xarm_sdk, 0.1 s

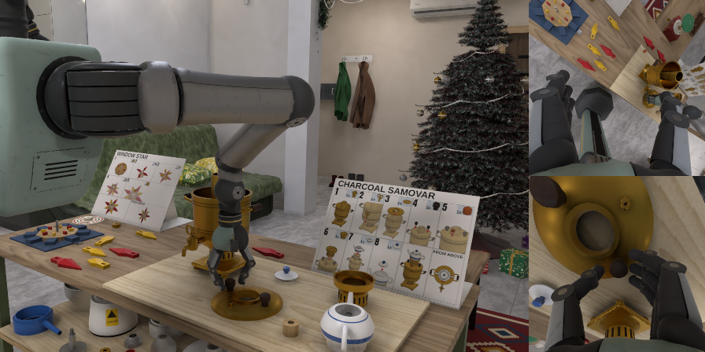R 491 -144 57, 0 -2 -100, -74 67 -1, 36, tips 0 -28 145, 23 26 146, 0 26 147, -23 25 147. L 357 347 530, 43 -6 -90, 52 -80 30, 126, tips 0 76 145, 23 -74 147, 0 -74 147, -23 -74 147. Base. Camera -381 -818 536, 82 54 -19, 55 -83 1
right.set_servo_cartesian([491.2, -144.0, 57.3, -179.3, -1.1, -131.9])
right.set_gripper_position(244)
right.move_thumb(0.0, -27.7, 145.2)
right.move_index(23.0, 25.5, 146.4)
right.move_middle(0.0, 26.1, 146.6)
right.move_ring(-23.0, 25.1, 146.8)
left.set_servo_cartesian([357.4, 346.8, 529.7, 161.4, -18.0, 38.9])
left.set_gripper_position(850)
left.move_thumb(0.0, 75.7, 144.9)
left.move_index(23.0, -74.1, 146.5)
left.move_middle(0.0, -74.1, 146.5)
left.move_ring(-23.0, -74.1, 146.5)
base.move(0.0, 0.0, 0.0)

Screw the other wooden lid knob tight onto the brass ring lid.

right.set_servo_cartesian([492.1, -143.2, 57.7, -179.8, -0.9, -105.9])
right.move_thumb(0.0, -27.6, 145.3)
right.move_index(23.0, 25.2, 146.4)
right.move_middle(0.0, 25.9, 146.6)
right.move_ring(-23.0, 25.3, 146.9)
left.set_servo_cartesian([357.4, 346.7, 530.0, 161.4, -18.1, 38.9])
base.move(-0.1, 0.1, 0.0)
